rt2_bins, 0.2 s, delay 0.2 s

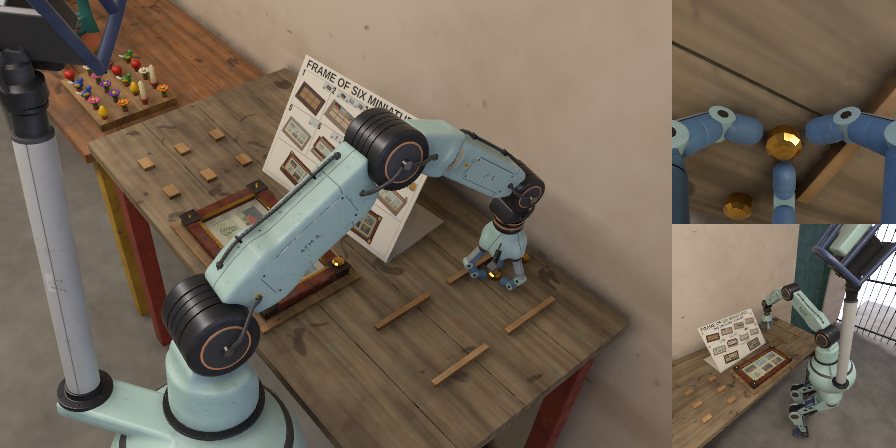R 426 -409 2, 0 0 -100, 60 80 1, 36, tips 0 -26 133, 23 13 132, -23 13 133. Base. Camera -608 -363 1075, 70 20 -69, 29 -96 1

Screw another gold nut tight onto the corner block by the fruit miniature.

0 128 128 128 128 128 128 207 128 132 128 125 126 129 132 126 128 128 128 128
